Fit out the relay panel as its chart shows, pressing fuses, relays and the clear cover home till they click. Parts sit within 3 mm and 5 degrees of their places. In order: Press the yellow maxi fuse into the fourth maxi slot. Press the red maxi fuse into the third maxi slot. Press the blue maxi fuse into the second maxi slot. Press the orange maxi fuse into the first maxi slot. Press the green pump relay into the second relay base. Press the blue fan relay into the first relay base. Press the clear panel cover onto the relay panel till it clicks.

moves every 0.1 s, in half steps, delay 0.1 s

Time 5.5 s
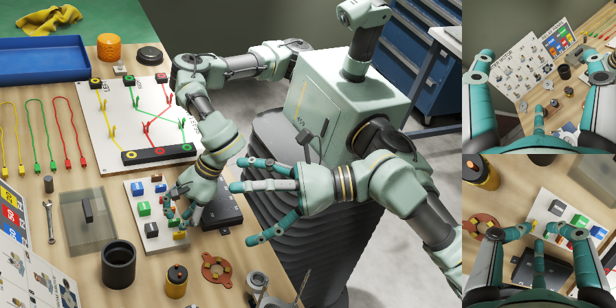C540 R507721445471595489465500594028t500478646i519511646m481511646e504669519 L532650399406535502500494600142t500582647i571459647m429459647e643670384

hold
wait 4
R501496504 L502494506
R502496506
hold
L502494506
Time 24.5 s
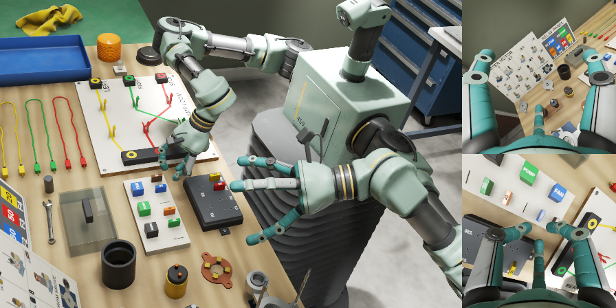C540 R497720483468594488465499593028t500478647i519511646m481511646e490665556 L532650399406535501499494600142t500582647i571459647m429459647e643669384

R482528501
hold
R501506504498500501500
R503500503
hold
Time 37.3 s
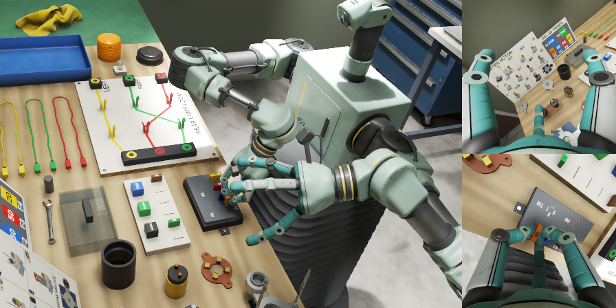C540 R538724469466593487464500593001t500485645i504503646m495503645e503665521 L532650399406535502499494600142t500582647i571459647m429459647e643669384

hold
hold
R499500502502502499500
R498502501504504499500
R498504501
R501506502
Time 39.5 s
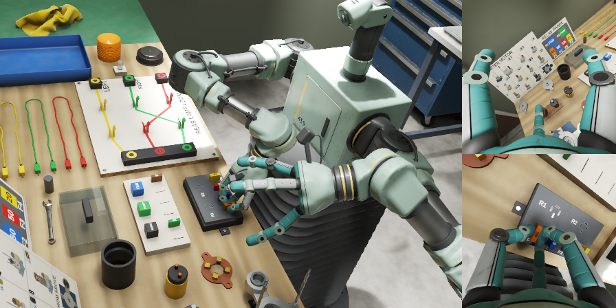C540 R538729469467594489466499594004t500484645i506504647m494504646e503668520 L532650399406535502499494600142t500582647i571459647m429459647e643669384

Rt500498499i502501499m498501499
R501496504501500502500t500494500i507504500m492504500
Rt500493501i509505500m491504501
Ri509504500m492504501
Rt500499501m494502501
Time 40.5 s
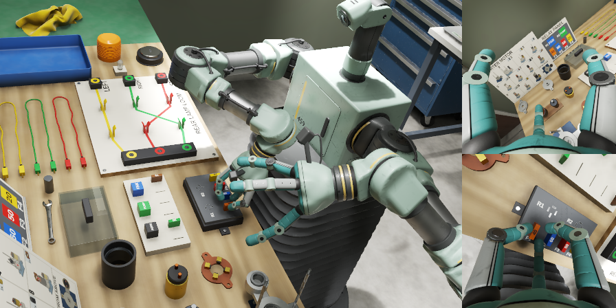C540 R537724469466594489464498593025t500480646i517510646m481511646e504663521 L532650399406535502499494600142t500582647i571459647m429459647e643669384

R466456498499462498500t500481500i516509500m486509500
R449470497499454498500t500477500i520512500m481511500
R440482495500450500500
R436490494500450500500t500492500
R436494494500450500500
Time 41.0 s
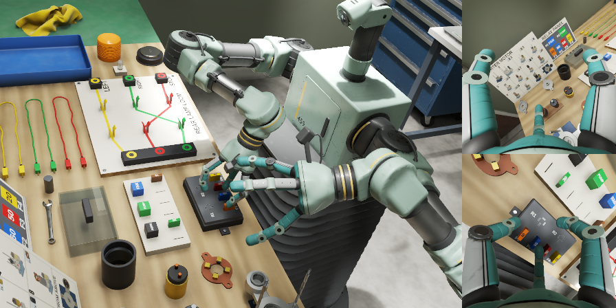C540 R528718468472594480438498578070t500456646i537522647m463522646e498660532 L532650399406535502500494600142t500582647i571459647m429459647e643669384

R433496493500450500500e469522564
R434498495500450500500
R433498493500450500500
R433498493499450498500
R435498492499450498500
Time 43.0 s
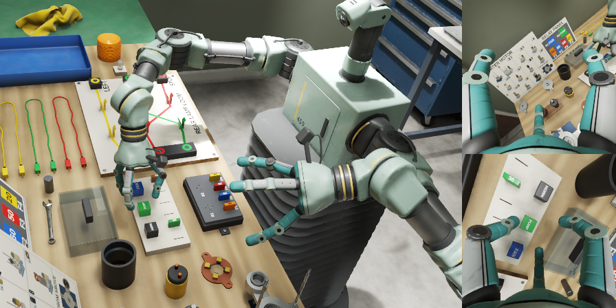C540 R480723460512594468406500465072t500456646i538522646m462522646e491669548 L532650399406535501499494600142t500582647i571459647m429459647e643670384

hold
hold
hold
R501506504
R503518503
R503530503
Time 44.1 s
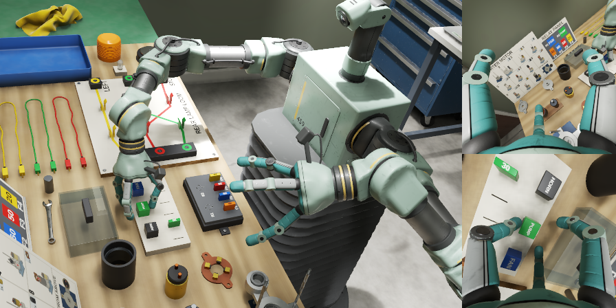C540 R480732460512594469407500464063t500461646i535520646m465520646e491675547 L532650399406535502499494600142t500582647i571459647m429459647e643670384

R502500501t500505500i496498500m504498500
Rt500499500i496498500m504498500
Ri496498500m504498500
Ri496498500m504498500
Ri496498500m504498500
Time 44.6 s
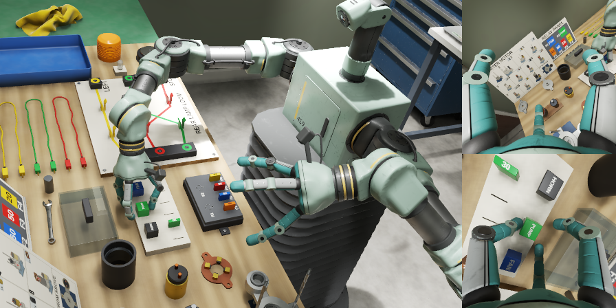C540 R480732460512594469407500464054t500461647i529517646m471517646e491675547 L532650399406535501499494600142t500582647i571459647m429459647e643670384

Ri496498500m504498500
Ri496498500m504498500
Ri496498500m504498500
Ri496498500m504498500
Ri496497500m504497500
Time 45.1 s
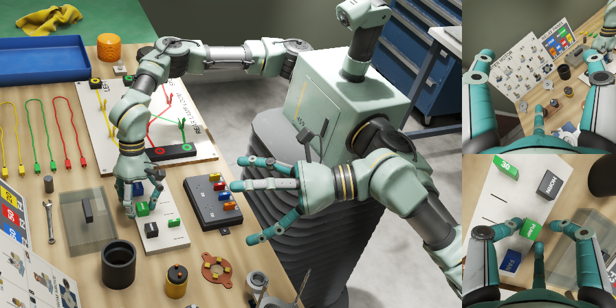C540 R480732460512594469407500464047t500461647i524514646m476514646e491675547 L532650399406535502499494600142t500582647i571459647m429459647e643670384

Ri496497500m504497500
Ri496497500m504497500
Ri496498500m504498500
Ri496498500m504498500
Ri496498500m504498500
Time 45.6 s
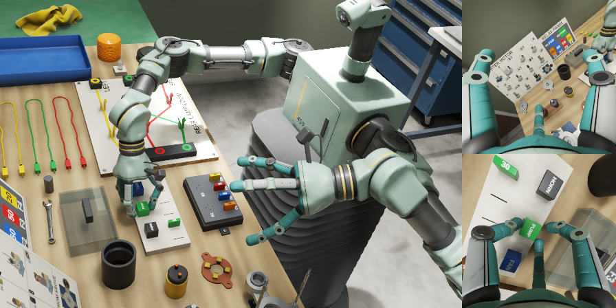C540 R480732460512594469407500464037t500461647i518510647m482510646e491675547 L532650399406535502499494600142t500582647i571459647m429459647e643670384

Ri496498500m504498500
Ri496498500m504498500
Ri496498500m504498500
Ri496497500m504497500
Ri496497500m504497500
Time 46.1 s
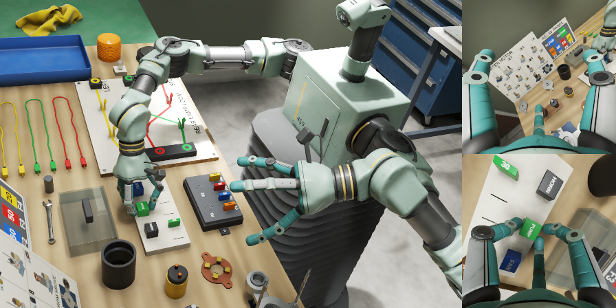C540 R480732460512594469407500464030t500461647i513508647m487508647e491675547 L532650399406535501499494600142t500582647i571459647m429459647e643670384

Ri496497500m504497500
Ri495498500m505498500
Ri495498500m505498500
Ri495497500m505497500
Rt500506499i493496496m507496496
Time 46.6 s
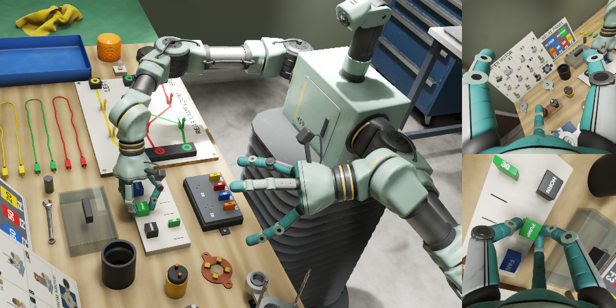C540 R480732460512594469407500464021t500461647i507504647m493504647e491675547 L532650399406535502499494600142t500582647i571459647m429459647e643670384

Rt500519494i479488484m521488484
R501488504t500531489i468482470m531482470
R501472504t500533486i466481465m534481465
R503450503
R506428507t500532486
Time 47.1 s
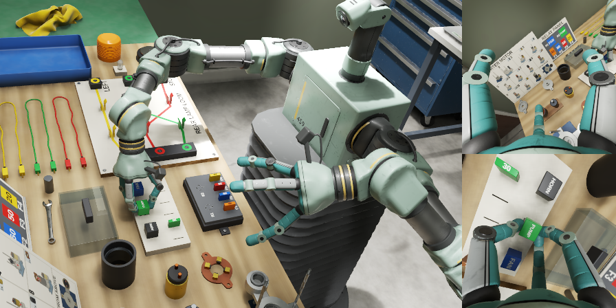C540 R480729460512594469407500464015t500465646i505503646m495503645e491673547 L532650399406535502499494600142t500582647i571459647m429459647e643670384

R522420516
R545428532
R569448548
R585470560e489492560
R591486565
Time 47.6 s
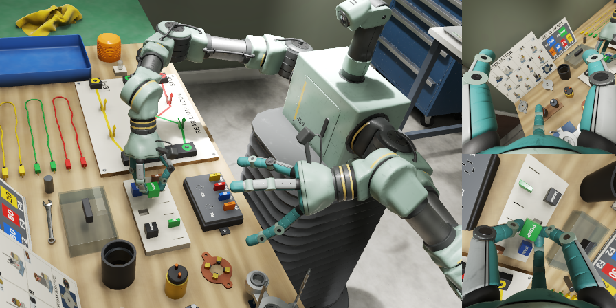C540 R487717465512594469407500464014t500465646i505503646m495503645e490666552 L532650399406535502500494600142t500582647i571459647m429459647e643670384

R595494565
R595498565
R595500565
R587510561
R576524552
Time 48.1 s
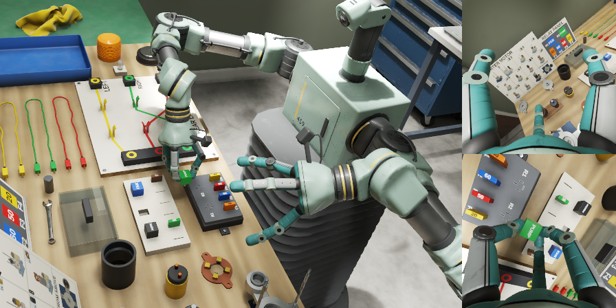C540 R507717479512594468407500464014t500465646i505503646m495503645e488666567 L532650399406535502500494600142t500582647i571459647m429459647e643670384

R556534540
R534536523
R516528512
R506518507
hold
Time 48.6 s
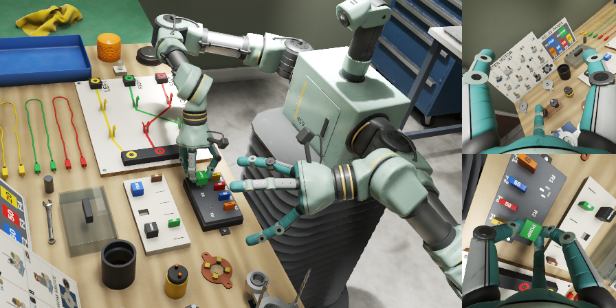C540 R515723483512594469407500464014t500465646i505503646m495503645e488670569 L532650399406535502499494600142t500582647i571459647m429459647e643670384

hold
hold
R501498502501500498500
R501500502505500494500
R500500500506500492500
R501502502507500489500
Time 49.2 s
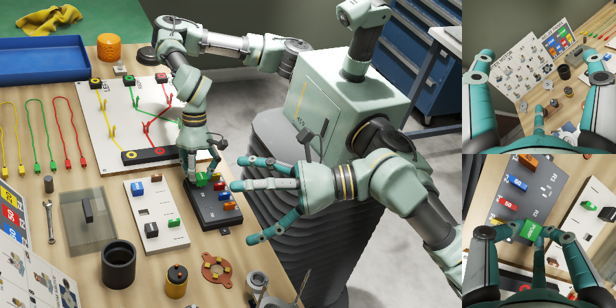C540 R515724483513594469407501464014t500465646i505503646m495503645e488671569 L532650399406535502499494600142t500582647i571459647m429459647e643670384

R501502502
R501504502
R502504501
R502504501
R501506504
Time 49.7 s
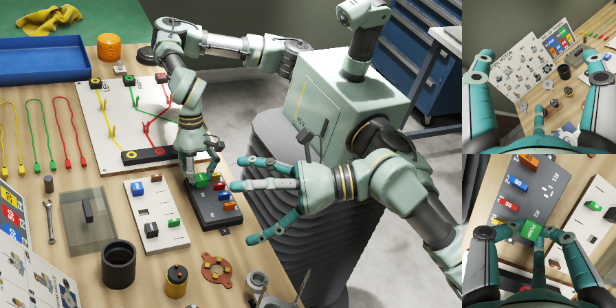C540 R515725483518594473407507464014t500465646i505503646m495503645e488671568 L532650399406535501499494600142t500582647i571459647m429459647e643670384

R501510504
R501516504
R501518502
R501526502
R501532502m533481467
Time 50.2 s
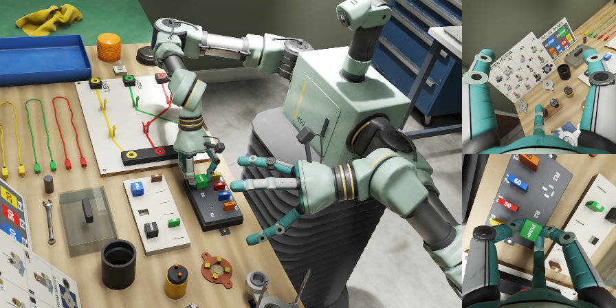C540 R515726483518594472407507464014t500465646i505503645m495503645e488672568 L532650399406535501499494600142t500582647i571459647m429459647e643670384

R501536502
R499538502
R501528504i466480466
hold
R501524504
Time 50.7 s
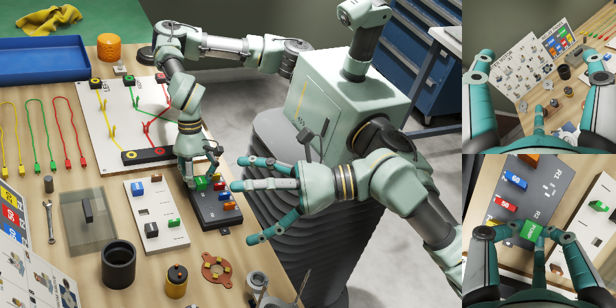C540 R515729483518594472407507464014t500466645i505503646m496503645e488674568 L532650399406535502499494600142t500582647i571459647m429459647e643670384

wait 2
R501506504t500516495i480489486m519489486
R501496504t500501500i499500500m501500500
R501494504t500499500i501501500m499501500
Rt500498500i502501500m498501500
Rt500497500i502501499m498501499
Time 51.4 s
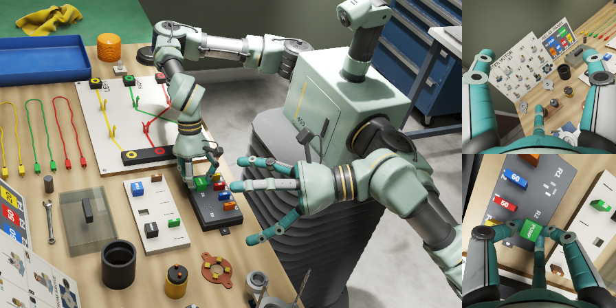C540 R515729483518594473407507464019t500463646i507505647m494505646e488674568 L532650399406535502499494600142t500582647i571459647m429459647e643670384

Rt500492501i509505500m490505500
Rt500482501i524513500m475513501
R502496501t500487501i525514501m472515501
Rt500494500m473514501
R501490502t500503500i510506500m476513501
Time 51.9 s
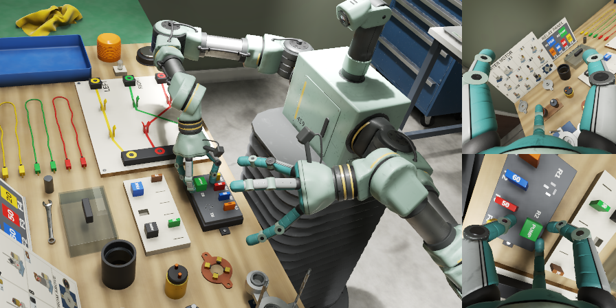C540 R515729483518594472407507464057t500447647i528516647m479513644e488674568 L532650399406535502500494600142t500582647i571459647m429459647e643670384

R499476502t500506500m478512501
R492454502t500507500m494503501
R483436499t500502500i504503500m500500501
R455440495t500503500i498499499m508495501
R421456488499500502500i503502500m502499501
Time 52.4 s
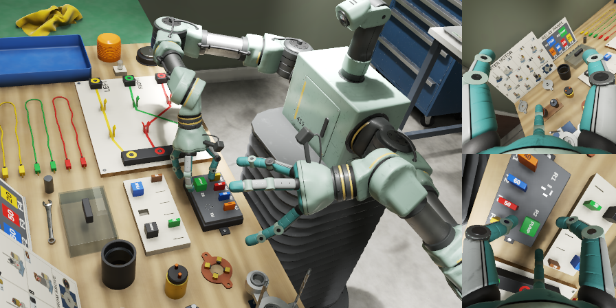C540 R513722483518594472407507464073t500454647i536521647m460523646e488668568 L532650399406535502499494600142t500582647i571459647m429459647e643670384

R393476484497500505500
R376490483495500506500m499501500
R370496483495500506500i502501500
R370500483495502506500
R380508484496502507500
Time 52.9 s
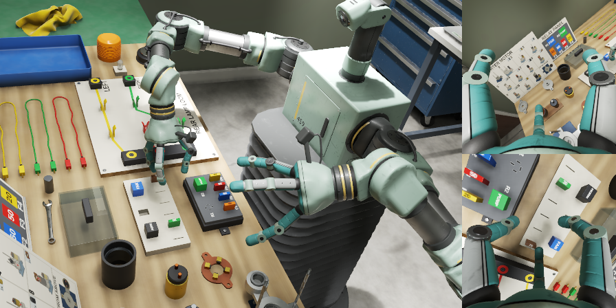C540 R491718479516594471407504464072t500456647i538522647m462522647e488666566 L532650399406535501499494600142t500582647i571459647m429459647e643670384

R400520486
R428528490498500507500
R457530496
R479524500
R494514502
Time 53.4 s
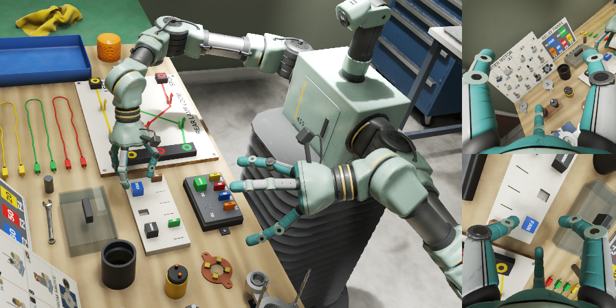C540 R474722477512594469407501464072t500456647i538522647m462522647e488668562 L532650399406535501499494600142t500582647i571459647m429459647e643670384

hold
hold
hold
hold
R503500503
R503510503
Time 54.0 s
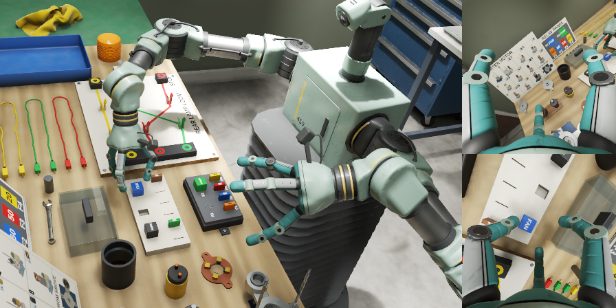C540 R473724476512594469407500464072t500456647i538522647m462522647e488670562 L532650399406535501499494600142t500582647i571459647m429459647e643670384

R503520503
R501532504
R501538504t500504500i496498500m504498500
R501534504t500505500i496497500m504497500
R501526502t500505500i496497500m504497500
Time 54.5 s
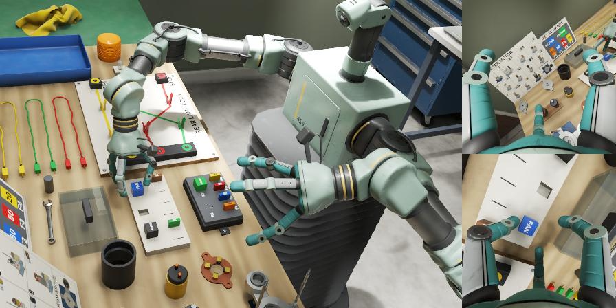C540 R474730477512594469407500464067t500458647i536521647m464521647e488673562 L532650399406535501499494600142t500582647i571459647m429459647e643670384

R501512502t500505500i495497500m504497500
Rt500505500i495497500m505497500
Rt500505500i495497500
Rt500500499i495497500m505497500
Rt500499500i495497500m505497500
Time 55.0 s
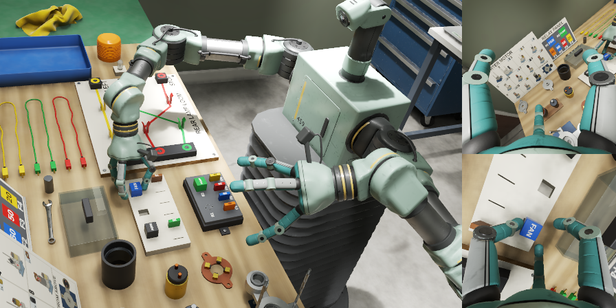C540 R474732477512594469407500464055t500463647i530517647m469518647e488674562 L532650399406535502500494600142t500582647i571459647m429459647e643670384

Ri495497500m505497500
Ri495497500m505497500
Ri495497500m505497500
Ri495497500m505497500
Ri495497500m505497500
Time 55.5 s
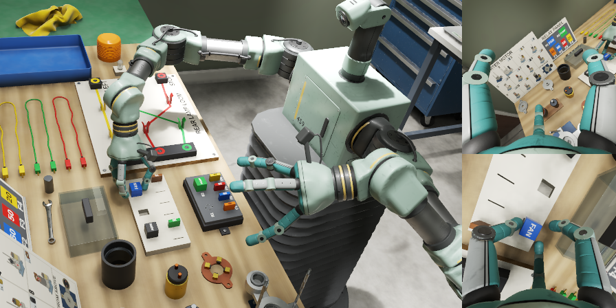C540 R473732477512594469407500464045t500462647i523513647m476513647e488674562 L532650399406535502499494600142t500582647i571459647m429459647e643670384

Ri495497500m505497500
Ri495497500m505497500
Ri495497500m505497500
Ri495497500m505497500
Ri495497500m505497500
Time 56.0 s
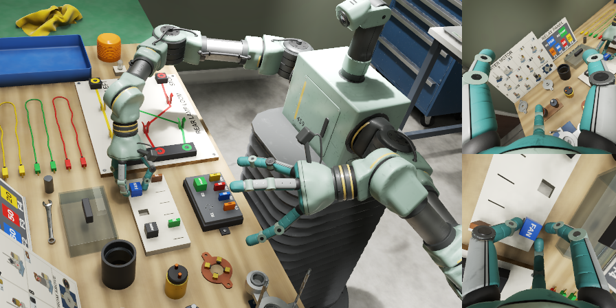C540 R473732477512594469407500464035t500462647i516509647m483509647e488674562 L532650399406535502499494600142t500582647i571459647m429459647e643670384

Ri495497500m505497500
Ri495497500m505497500
Ri495497500m505497500
Ri494497500m505497500
Ri494497499m505497499
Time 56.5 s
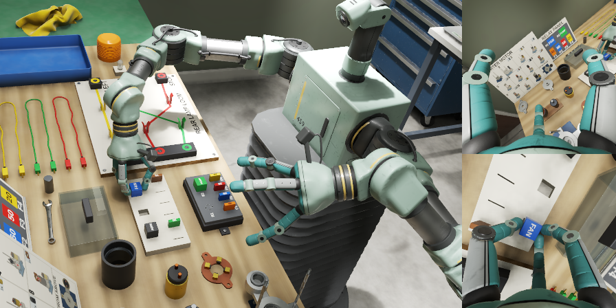C540 R473732477512594469407500464023t500462647i509505647m491505647e488674562 L532650399406535501499494600142t500582647i571459647m429459647e643670384

Ri495497499m506497499
Rt500513496i486492490m514492490
Rt500525491i474485477m526485478
Rt500534485i465480464m534481465
Ri467481466
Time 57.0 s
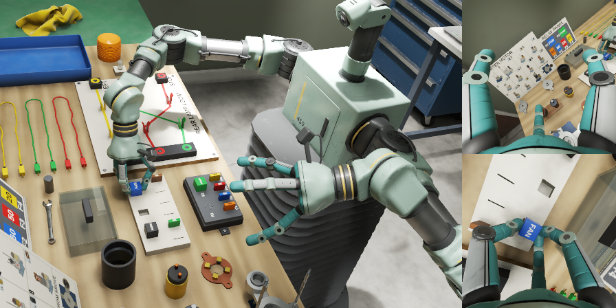C540 R473732477512594469407500464015t500464646i505502646m495502645e488674562 L532650399406535502499494600142t500582647i571459647m429459647e643670384

Ri467481466m533482467
hold
hold
R501482502
R501462504
R505436503
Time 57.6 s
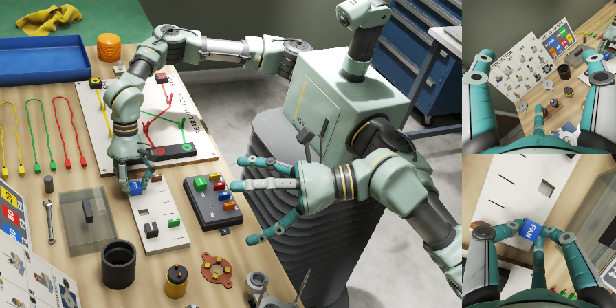C540 R474732477512594469407500464014t500465645i505503645m495502645e488674562 L532650399406535501499494600142t500582647i571459647m429459647e643670384

R515420500
R548424494
R581438486
R611462481
R625480477e502500485
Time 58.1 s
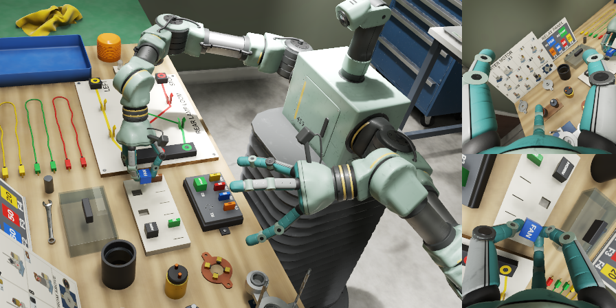C540 R481718475511594469407500464014t500465645i505503646m495503645e489666563 L532650399406535502500494600142t500582647i571459647m429459647e643670384

R631492477e502504479
R631496477e503508468
R631500477
R627504478
R611516481
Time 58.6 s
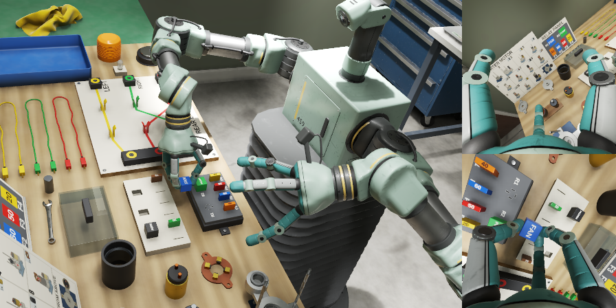C540 R507717470511594469407499464014t500465645i505503646m495503645e489666558 L532650399406535502499494600142t500582647i571459647m429459647e643670384

R588528486
R554536492
R529534498
R511524501
hold
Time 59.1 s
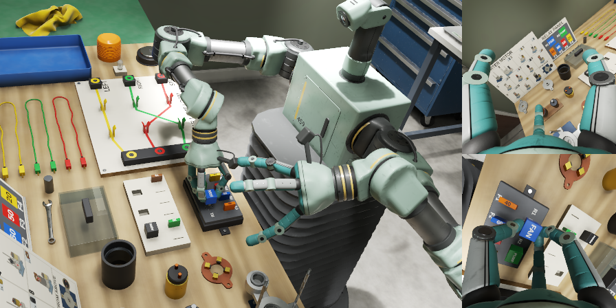C540 R521723467511594469407500464014t500465645i505503646m495503645e490669551 L532650399406535501499494600142t500582647i571459647m429459647e643670384

hold
hold
hold
R501500502500498500500
R500502500500496500500
hold
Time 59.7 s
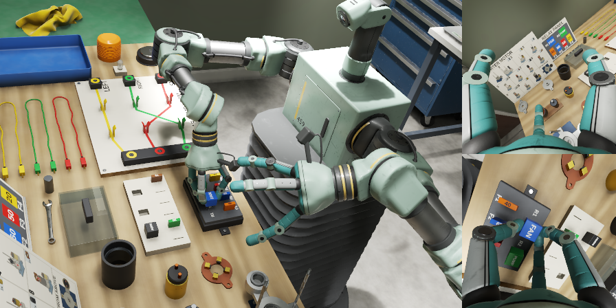C540 R521725467512594469407500464014t500465645i505503646m495503645e490670551 L532650399406535501499494600142t500582647i571459647m429459647e643670384

R502502499
R502502501
R502504501
R501506504
R501508504
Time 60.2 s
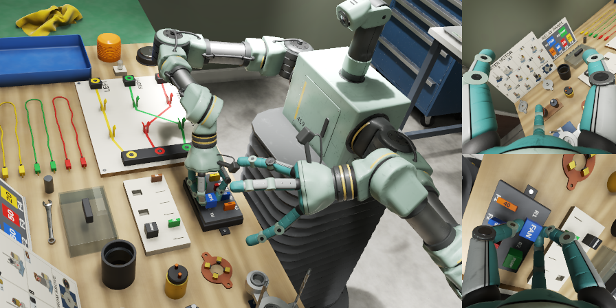C540 R521726466512594469407500463014t500465645i505503646m495503645e490671551 L532650399406535502499494600142t500582647i571459647m429459647e643670384

R501514504
R501516502
R501522502
R501526504t500531487
R501530504
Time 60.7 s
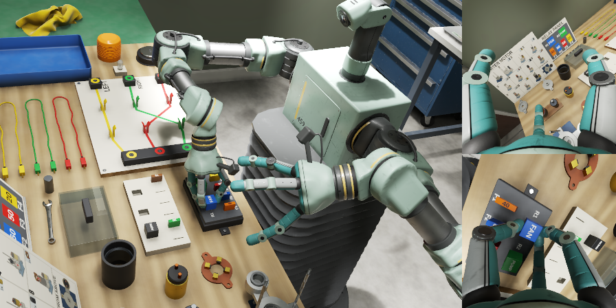C540 R521728466512594469407500463014t500465645i505503646m495503645e490673551 L532650399406535501499494600142t500582647i571459647m429459647e643670384

R499532504
hold
Rm532481468
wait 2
R501508502t500517495i481489486m518489486
R501496502t500501500i499500500m501500500
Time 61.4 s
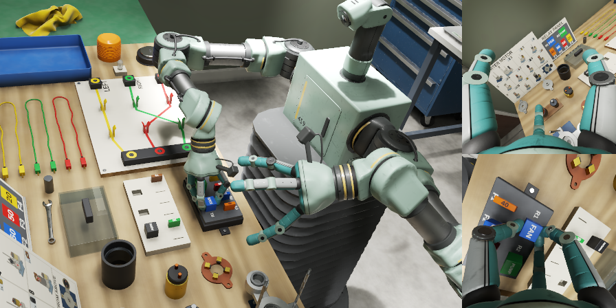C540 R521729466513594469407500463014t500465645i505503646m496503645e490674551 L532650399406535501499494600142t500582647i571459647m429459647e643670384

R501494502t500499500i501501500m499501500
Rt500498500i502501500m498501500
Rt500497499i502501499m498501499
Rt500492500i510505500m490506500
Rt500482501i524514501m476514501
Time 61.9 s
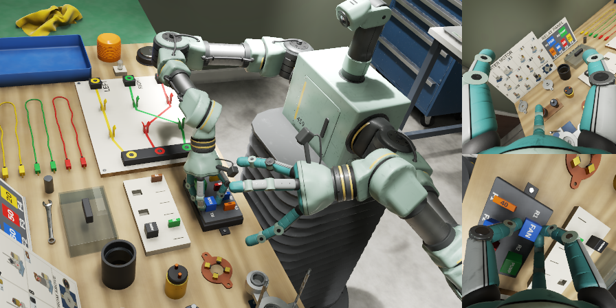C540 R521729466512594469407500463024t500460645i509505646m491505645e490673551 L532650399406535502499494600142t500582647i571459647m429459647e643670384

Rt500486501i525515501m475514501
Rt500494501m481511501
R501498504t500503500m486507500
R501484502t500506500m495503500
R501466502t500507500i502501500
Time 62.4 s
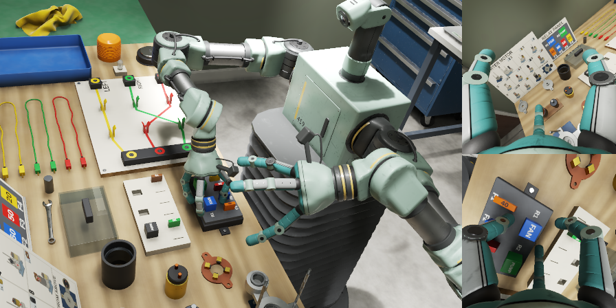C540 R521729466512594469407500463070t500449646i533519647m466519646e490673551 L532650399406535501499494600142t500582647i571459647m429459647e643670384

R496444501t500507500
R487430500t500507500
R458436494499500502500t500506500
R425452487497502503500t500502500i498498500m502499500
R398474481495502506500t500509500i490494500m509495500
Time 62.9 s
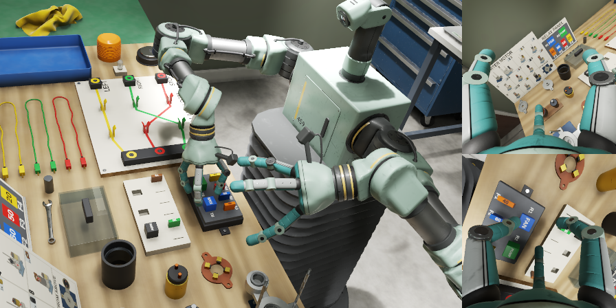C540 R518718466512594469407499463065t500459646i534520647m465520646e490666551 L532650399406535502499494600142t500582647i571459647m429459647e643670384

R384488476494504508500t500512500i489494500m510494500
R380494476493504511500t500512500i489494500m510494500
R380496476493506512500t500510500i495497500m504498500
R380496478493506512500t500505500i497498500m504498500
R380498478493506512500t500502499i496498498m503498499
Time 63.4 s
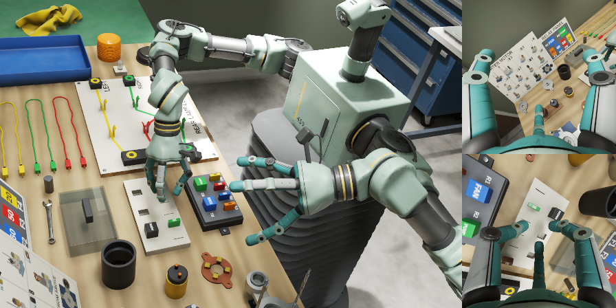C540 R494716460506594465406493465038t500473647i523513647m476514646e490665552 L532650399406535501499494600142t500582647i571459647m429459647e643670384

R380498476493506511500t500510496i485492493m514492494
R380500476493506511500t500501500i498499499m501499500
R380498476493506511500t500508498i491495497m509495497
R382498477493506512500t500496502i508504503m494503503
R389500479493506512500
